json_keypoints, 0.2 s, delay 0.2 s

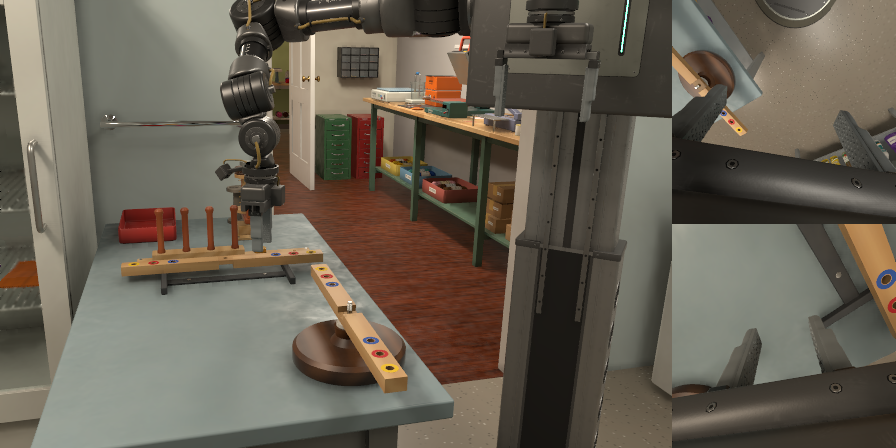R 307 -516 927, 0 0 -100, -94 -33 0, 50. L 317 0 1215, 0 0 -100, 0 100 0, 110. Base. Camera 1265 197 1300, -84 -48 -27, -50 87 1
{"right": {"points": [307.6, -515.7, 1047.1, 340.3, -504.1, 927.1, 274.6, -527.4, 927.2]}, "left": {"points": [317.4, -0.3, 1335.1, 317.3, 64.6, 1215.1, 317.5, -65.4, 1215.1]}, "base": [0.0, 0.0, 0.000]}

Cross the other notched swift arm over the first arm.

{"right": {"points": [256.0, -607.0, 1031.4, 281.7, -582.4, 911.6, 231.7, -631.0, 911.2]}, "left": {"points": [317.2, -0.4, 1335.2, 317.2, 64.6, 1215.2, 317.4, -65.4, 1215.2]}}
